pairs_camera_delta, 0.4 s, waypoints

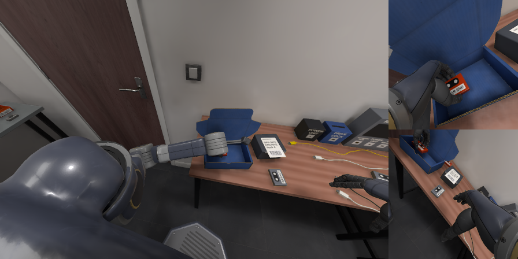R 468 219 382, 0 68 74, -19 -72 66, 96, tips 15 -12 123, 21 106 124, 4 106 125, -13 107 122, -28 104 102. L 126 98 637, 19 67 72, -2 74 -67, 49, tips 15 -13 125, 20 -77 126, 4 -76 125, -12 -75 121, -27 -73 109. Base. Camera 601, 0 -67 -74

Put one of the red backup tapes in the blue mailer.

R: position x=+0 y=+0 z=+0 | L: position x=+0 y=+26 z=+29 rotation rx=+0.5 ry=-0.1 rz=+0.0 grip=-14 thumb thumb_x=+0 thumb_y=-19 thumb_z=-3 index index_x=+1 index_y=+11 index_z=-1 middle middle_x=+1 middle_y=+6 middle_z=-1 ring ring_x=+0 ring_y=+3 ring_z=-1 little little_x=+0 little_y=+0 little_z=+0 | base forward=+0 left=+0 turn_left=+0.0
